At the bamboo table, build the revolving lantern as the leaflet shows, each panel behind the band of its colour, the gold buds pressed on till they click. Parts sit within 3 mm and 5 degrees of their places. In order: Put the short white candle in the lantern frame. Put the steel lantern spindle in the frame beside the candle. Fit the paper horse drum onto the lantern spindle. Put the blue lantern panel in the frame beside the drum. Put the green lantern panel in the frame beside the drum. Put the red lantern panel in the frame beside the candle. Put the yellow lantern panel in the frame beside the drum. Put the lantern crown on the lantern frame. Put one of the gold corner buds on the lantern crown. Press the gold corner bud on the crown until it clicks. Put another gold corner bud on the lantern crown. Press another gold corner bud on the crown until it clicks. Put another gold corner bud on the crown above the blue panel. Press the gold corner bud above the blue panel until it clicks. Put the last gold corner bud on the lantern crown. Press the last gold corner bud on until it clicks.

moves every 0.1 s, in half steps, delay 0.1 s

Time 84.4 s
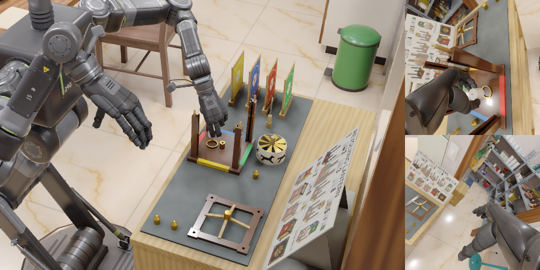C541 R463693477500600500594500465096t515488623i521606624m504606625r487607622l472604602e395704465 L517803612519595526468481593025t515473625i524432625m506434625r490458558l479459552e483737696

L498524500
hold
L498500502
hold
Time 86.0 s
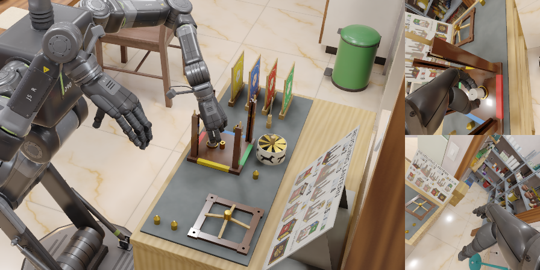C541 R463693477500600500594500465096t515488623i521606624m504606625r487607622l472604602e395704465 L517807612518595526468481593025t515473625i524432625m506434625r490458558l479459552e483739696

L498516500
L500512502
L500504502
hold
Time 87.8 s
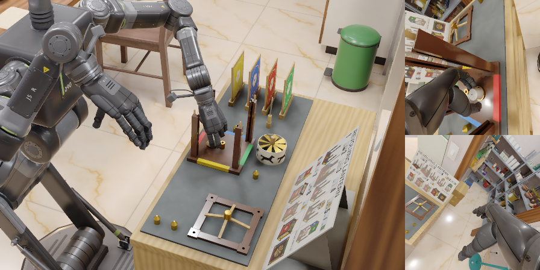C541 R463693477500600500594500465096t515488623i521606624m504606625r487607622l472604602e395704465 L516809612517595526468480593038t515479625i524427626m506426625r490459565l479461559e483740695

L500432500i500501500m500501500l500500501
L500412500
L503398503500498500500
L508392509498496500500
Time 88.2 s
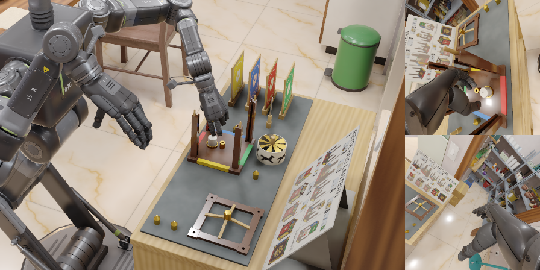C541 R463693477500600500594500465096t515488623i521606624m504606625r487607622l472604602e395704465 L517792612518595526467480592036t515478625i524428626m506427625r491460566l479461559e483733697

L522394516498492502500e500454510
L538402527498486502500
L559418539497478503500
L572434548495474503500
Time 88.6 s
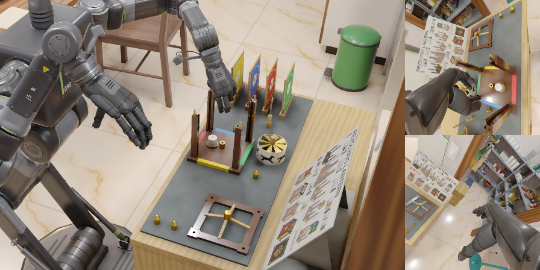C541 R463693477500600500594500465096t515488623i521606624m504606625r487607622l472604602e395704465 L525772617514596526459482589036t515478625i524428626m506427625r491460566l479461559e482725699

L583450554495470503500
L588464557495468503500
L588472559495468503500
L591476561495468503500
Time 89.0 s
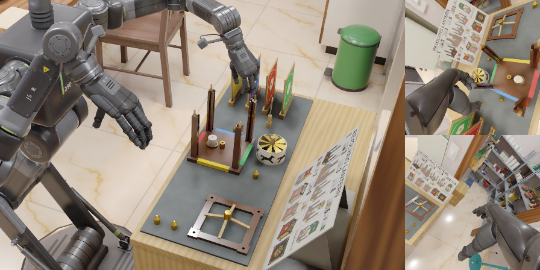C541 R463693477500600500594500465096t515488623i521606624m504606625r487607622l472604602e395704465 L543764628505597524440484578036t515478625i524428626m506427625r491460566l479461559e483723699

L591484561494468501500
L590498559494468501500e513494483
L579528553494470501500
L564558542496476501500
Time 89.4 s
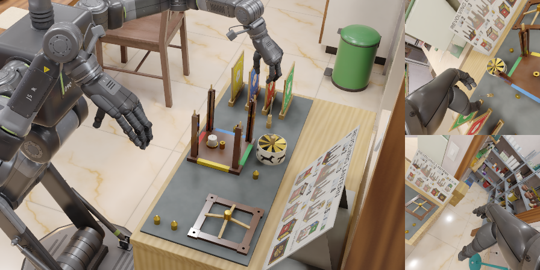C541 R463693477500600500594500465096t515488623i521606624m504606625r487607622l472604602e395704465 L561764640497598519424485563036t515478625i524428626m506427625r491460566l479461559e485723696

L539582529498486500500
L519586514500492498500
L505570505
L500544500500500498500
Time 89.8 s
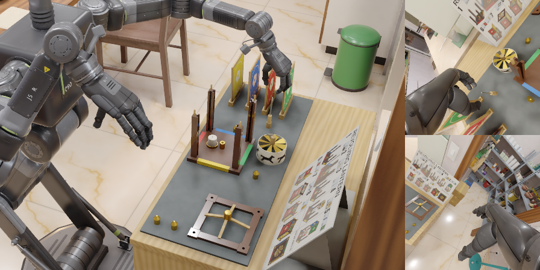C541 R463693477500600500594500465096t515488623i521606624m504606625r487607622l472604602e395704465 L567781644495598518420486558036t515478625i524428626m506427625r491460566l479461559e486729694

L498522500
hold
hold
hold
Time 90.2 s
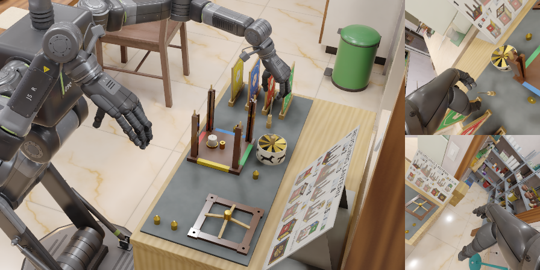C541 R463693477500600500594500465096t515488623i521606624m504606625r487607622l472604602e395704465 L567784644496598518420486558036t515478625i524428626m506427625r491460566l479461559e486730694

hold
L500514498t500494500i500506500m500505500
L499534496
L499558496t500494500i500506500m500505500
L500574498t500496500i500504500m500505500e500522492
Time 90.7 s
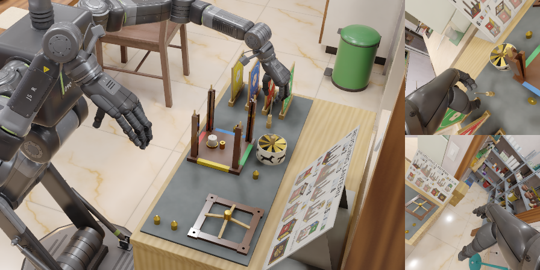C541 R463693477500600500594500465096t515488623i521606624m504606625r487607622l472604602e395704465 L567791643496598518420486558025t515473625i524434626m506432625r491460566l479461559e486733692

L498580500t500496499m500502500
L498574500t501487496i499507498m500506498r499499498l500500498
L496558501t500498499i500502499m500501499r499500500l501500500
L498538500t499503501i500499500m500501501
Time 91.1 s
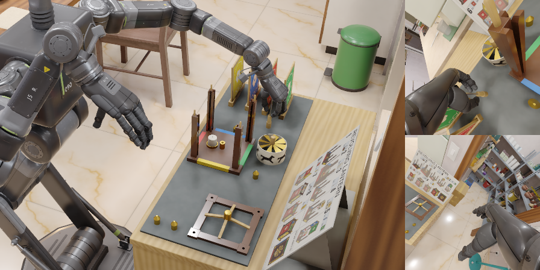C541 R463693477500600500594500465096t515488623i521606624m504606625r487607622l472604602e395704465 L567806643495598518420486558011t516464622i523439624m506437624r490460565l479461558e487738690

L498518502m500499501r500500501l500500501
hold
Lt500501500
hold
Lt500496500i500502500m500502500
Lt500495500i500505500m500504500
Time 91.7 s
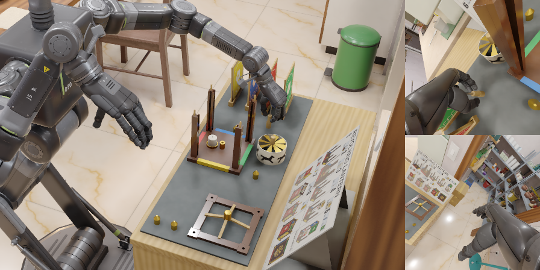C541 R463693477500600500594500465096t515488623i521606624m504606625r487607622l472604602e395704465 L567809643496598518420486558019t515470624i524436625m506436625r490460566l478461559e487739690

Lt500495500m500504500
Lt500495500i500505500m500504500
Lt500496500i500505500m500504500
Lt500501500i500501500m500504500
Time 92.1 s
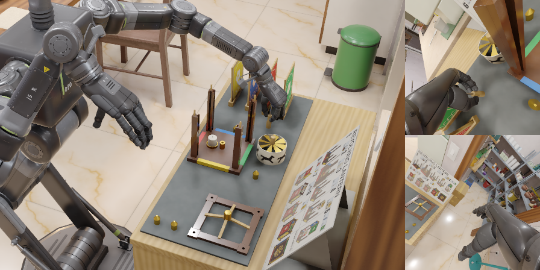C541 R463693477500600500594500465096t515488623i521606624m504606625r487607622l472604602e395704465 L567809643496598518420486558009t515465625i524441626m506441625r490460566l478461559e487739690

Lt500498499i500502499m500501500
Lt501493498i499503499m500501499r500500499l501500499
Lr500500497l501500497
L498496500
